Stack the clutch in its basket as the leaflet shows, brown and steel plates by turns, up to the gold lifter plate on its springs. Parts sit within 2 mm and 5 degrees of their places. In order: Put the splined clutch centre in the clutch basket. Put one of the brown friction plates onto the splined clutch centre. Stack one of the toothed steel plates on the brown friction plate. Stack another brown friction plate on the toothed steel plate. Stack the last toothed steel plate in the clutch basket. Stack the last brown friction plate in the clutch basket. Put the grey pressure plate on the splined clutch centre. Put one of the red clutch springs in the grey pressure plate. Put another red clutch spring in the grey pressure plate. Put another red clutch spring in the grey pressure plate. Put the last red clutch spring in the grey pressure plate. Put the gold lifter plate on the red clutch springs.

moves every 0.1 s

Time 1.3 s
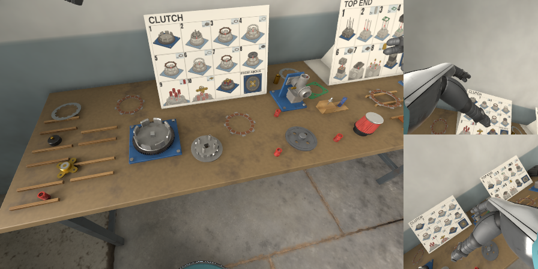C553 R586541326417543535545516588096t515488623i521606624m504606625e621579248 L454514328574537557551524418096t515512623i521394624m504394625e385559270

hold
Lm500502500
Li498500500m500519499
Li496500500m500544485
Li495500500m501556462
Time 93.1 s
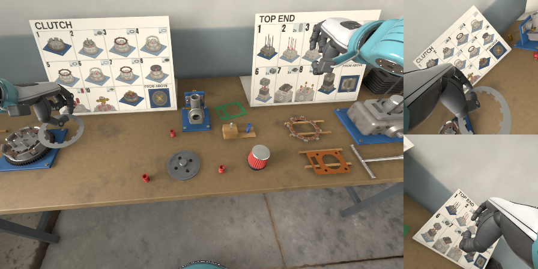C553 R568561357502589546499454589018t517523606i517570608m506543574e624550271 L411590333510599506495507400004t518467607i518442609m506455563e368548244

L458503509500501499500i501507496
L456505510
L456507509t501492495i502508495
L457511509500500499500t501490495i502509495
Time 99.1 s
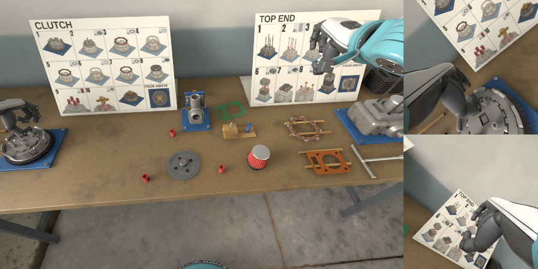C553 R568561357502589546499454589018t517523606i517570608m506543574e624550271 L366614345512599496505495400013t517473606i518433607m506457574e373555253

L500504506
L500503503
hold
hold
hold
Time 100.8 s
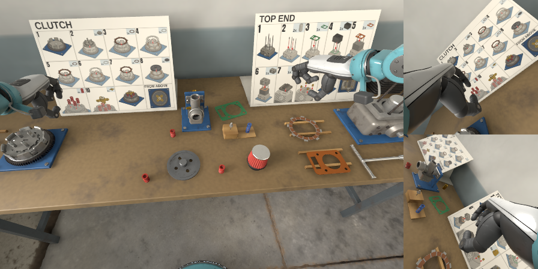C553 R571585356493597524438476575018t517523606i517570608m506543574e627549266 L402590346497594533512533406013t517473606i518433607m506457574e369552244

R503523499494482496500 L541496499512497504500e509516515
R503522499494482496500 L529497500509498503500
R503522500494482496500 L514499500
R503522500495482496500
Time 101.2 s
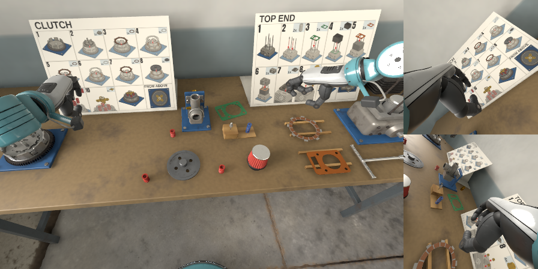C553 R573595355493599514420486558018t517523606i517570608m506543574e624553271 L415589346491589545513546412013t517473606i518433607m506457574e372558249

R503523499495482496500 L500500500
R503523499494482495500
R503523500494482495500
R503521500495483496500
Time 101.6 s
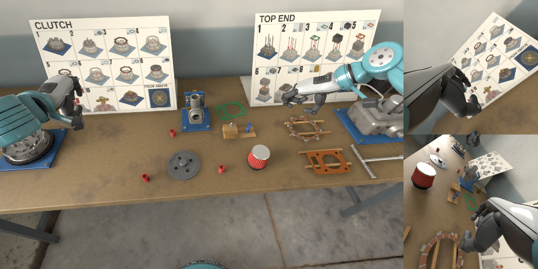C553 R574605355497600505407495536018t517523606i517570608m506543574e617557278 L415588346491589545513546412013t517473606i518433607m506457574e372558249

R502516500496487497500
R501511500497491497500
R501506500499495498500
R501503500
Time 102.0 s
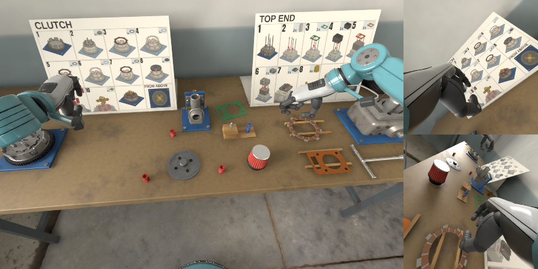C553 R575610354500600500402500522018t517523606i517570608m506543574e612559283 L415589346491589545513545412013t517473606i518433607m506457574e372558249

hold
R500501500499500500500
hold
R500500500500500500500
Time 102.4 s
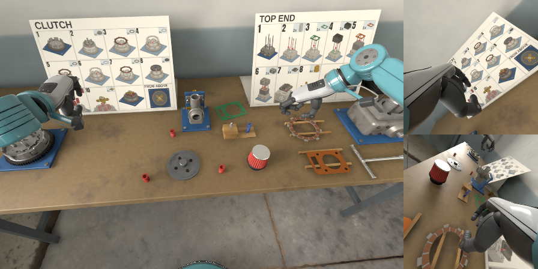C553 R575610354500600499402500521018t517523606i517570608m506543574e612559284 L415589346491589545513545412013t517473606i518433607m506457574e372558249

hold
hold
hold
Lt500500501i499499502
Lt501506509i498492511
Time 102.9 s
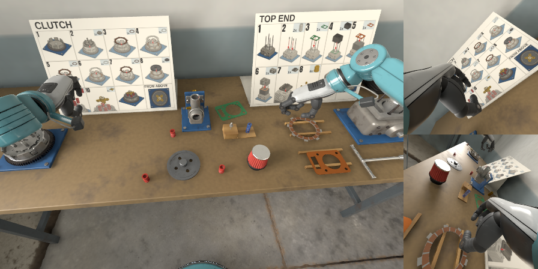C553 R575610354500600500402500521018t517523606i517570608m506543574e612559283 L415589346491589545513545412013t517473607i517432609m506457574e372558249

Lt500520517i497477517
Lt500531516i499469514
Lt501531509i500474506
Lt499521501
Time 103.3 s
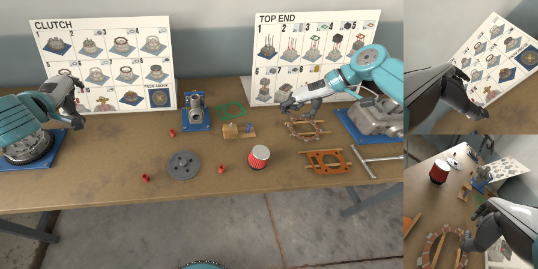C553 R575610354500600500402500521018t517523606i517570608m506543574e612559283 L415589346491589545513545412063t518506625i515399625m506457574e372558249

Lt498510498i501493498
Lt497504499
Li500497499
hold
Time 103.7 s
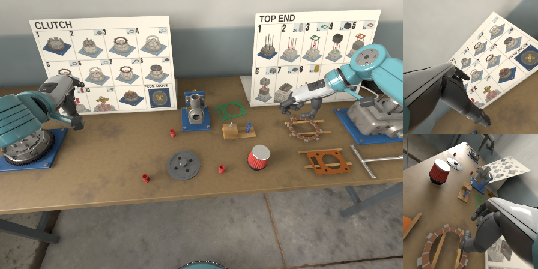C553 R575610354500600500402500521018t517523606i517570608m506543574e612559283 L415589346491589545513545412069t515512623i516398625m506457574e372558249

hold
hold
R500511500
R500523500500500499500
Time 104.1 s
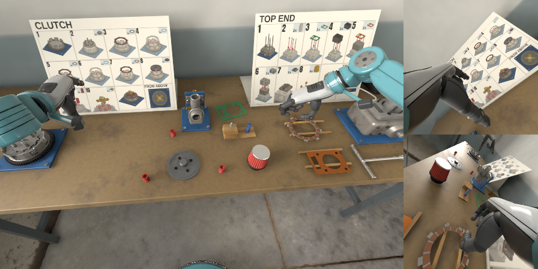C553 R575613354500600500402500521018t517523606i517570608m506543574e612559283 L415589346491589545513546412071t515512623i515394624m506457574e372558249

R500528500e495507502
R500525500
R500519500
R500514500
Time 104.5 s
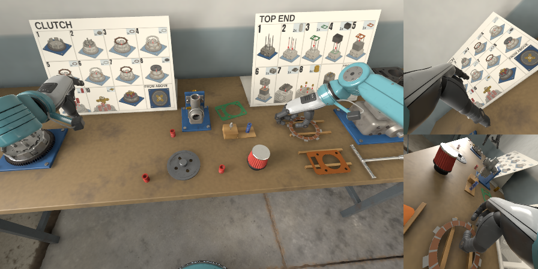C553 R575623354500600500402500521018t517523606i517570608m506543574e609563284 L415589346491589545513545412071t515512623i515394624m506457574e372558249

R500507501
hold
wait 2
Rt500505500i500495500
hold
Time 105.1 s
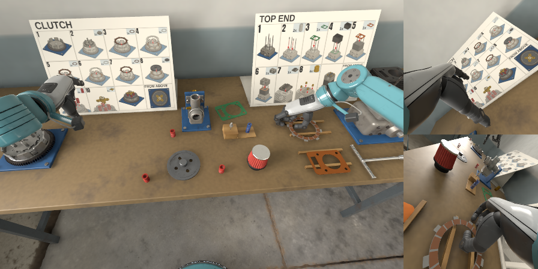C553 R575624355501600500402501521017t517524606i517569608m506543574e609563284 L415589346491589545513545412071t515512623i515394624m506457574e372558249

Ri500495500
Ri501495500
Ri501495500
Rt501502500i501495500
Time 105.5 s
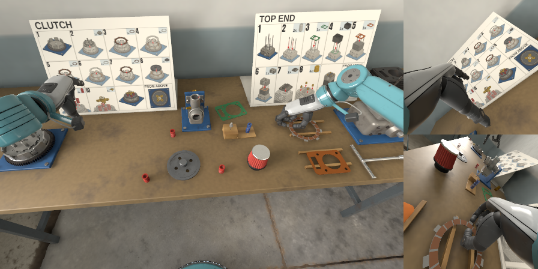C553 R575624355501600500402501521010t517528606i518564608m506543574e609563284 L415589346491589545513545412071t515512623i515394624m506457574e372558249

Rt500503500i500495500
Rt500504500i500495500
Ri500499500
Rt500501499i500498498
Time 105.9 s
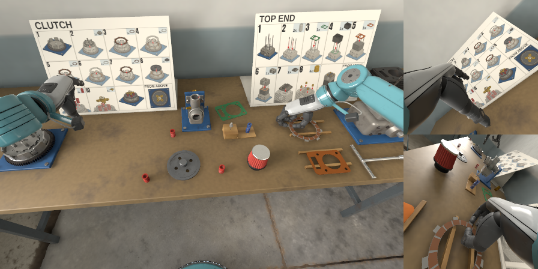C553 R575624355501600500402501521005t517531607i518559609m506543574e609563284 L415589346491589545513545412071t515512623i515394624m506457574e372558249

Rt501504497i501495496m500500497
Rt501506496i502492495
Rt501506497m500500497
Rt500506498i501492497m500500497
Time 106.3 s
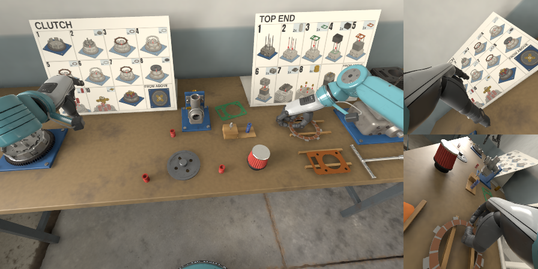C553 R575624355501600500402501521004t518533605i519559607m506543571e609563284 L415589346491589545513545412071t515512623i515394624m506457574e372558249

Rm500500497
Rm500500497
Rm500500497
R500498500 Lt500490502i500505502
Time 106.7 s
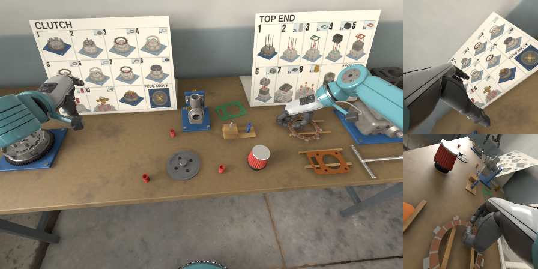C553 R575624355501600500402501521003t518533606i518559608m506543568e609563284 L415589346491589545513545412071t515512623i515394624m506457574e372558249

R500493500m500500497 Lt500485502i500511502
R500486500 Lt500485501i500511502
R500480500 Lt500490500i500512500
R498477498500503500500i501493497m500501498 Lt500492499i500510499
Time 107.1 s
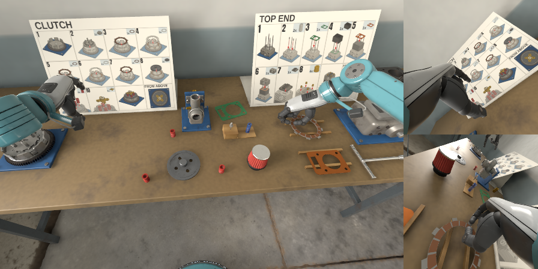C553 R575619354501600500402501521003t518533606i518558608m507543565e610561284 L415589346491589545513545412049t515496625i515407626m506457574e372558249

R494475495500510500500t500503498i501496498m500501500 Lt500489500i500510500
R489477493500515500500m500501502 Lt500488500i500511500
R487481491499517499500 Lt500499500i500504500
R487484491499518499500m500500503 Lt501492499i501510499m500500499
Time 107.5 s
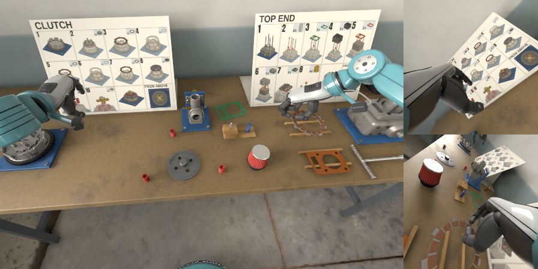C553 R571609352502600499408502539003t518533607i519558608m507544566e616558279 L415589346491589545513546412032t515486625i515419626m506457574e372558249

R487485491499519500500 Lt500501500i500502500m500499500
R487485491499519500500 Lt500497500i500505500m500500501
R486486490499519500500 Lt500497500i499502500m500500501
R486487491500519500500e507490494 Lt501486498i501515498m500500499
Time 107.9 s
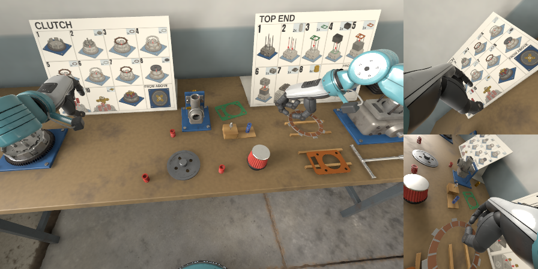C553 R566603348502600498422503563003t518533607i519558608m507544567e621554274 L415589346491589545513545412028t515484624i515424625m506456575e372558249

R487488491499519500500 Lt500499500i500501500m500500499
R487489491499519500500 Lt500495499i500505499
R487491491499518500500 Lt499504501i499494501m500500501
R487492491499518499500
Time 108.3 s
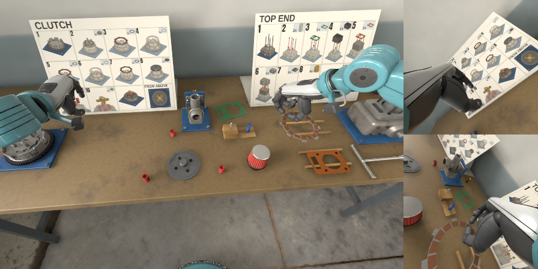C553 R560599344502600497442504581003t518533607i519558608m507544567e622552273 L415589346491589545513545412020t515478624i516430625m506456574e372558249

R487493491499519499500
R487494491499519500500
R486495491499519500500 Lt500501500
R486496491499519499500
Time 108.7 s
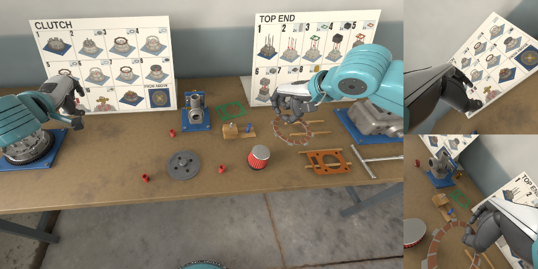C553 R555596340502600495466505594003t518533607i519558608m507544567e620553276 L415589346491589545513545412024t515480625i515426625m506456574e372558249

R487496491499519499500
R489496492499517500500
R491496494499514500500
R493498496499509500500
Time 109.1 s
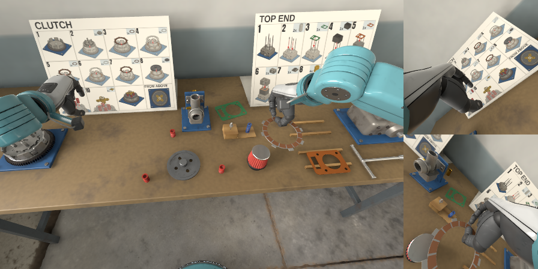C553 R550594337501600493490507599003t518533607i519558608m507544567e616554280 L415589346491589545513545412024t515481625i515426625m506456574e372558249

hold
R499500499
hold
hold
B500502500
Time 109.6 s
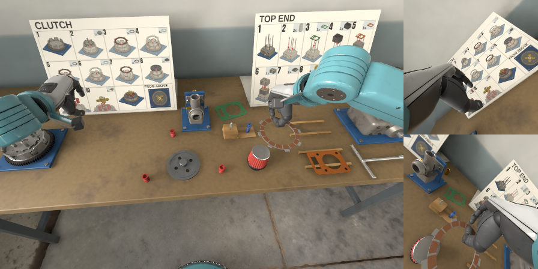C553 R549594336501600493493507600003t518533607i519558608m507544567e615555281 L415589346491589545513545412024t515481625i515426625m506456574e372558249

B500508500
B499517500
B499527501
B499536501
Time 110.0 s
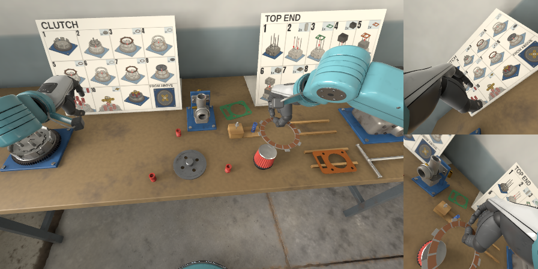C553 R549594336500600493493507600003t518533607i519558608m507544567e615555281 L415588346491589545513545412024t515481625i515426625m506456574e372558249

B498543501
B498550501
B498556501
B498561501
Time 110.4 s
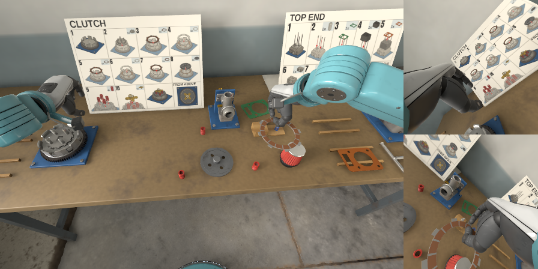C553 R549594336500600493493507600003t518533607i519558608m507544567e615555281 L415588346491589545513546412024t515481625i515426625m506456574e372558249

B497564501
B497567501
B497569501
B497569502
